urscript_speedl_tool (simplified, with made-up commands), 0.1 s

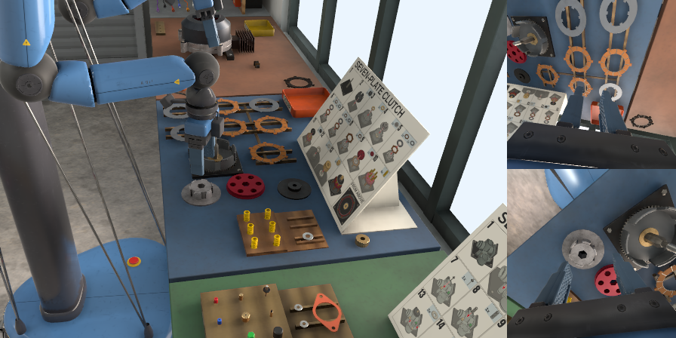R -90 612 911, 0 100 1, 24 -1 97, 66. L -91 463 1285, 25 96 -16, -2 17 98, 28. Base. Camera 697, 3 57 82, 100 -4 0

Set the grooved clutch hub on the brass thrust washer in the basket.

right: speedl(in_tool([-0.001, -0.046, 0.095, 0.03, -0.02, -0.15]), a=5)
right: rq_move(76)
left: speedl(in_tool([0.000, 0.000, 0.000, 0.00, 0.00, 0.00]), a=5)
left: rq_move(179)
set_base([0.000, 0.000, 0.00])
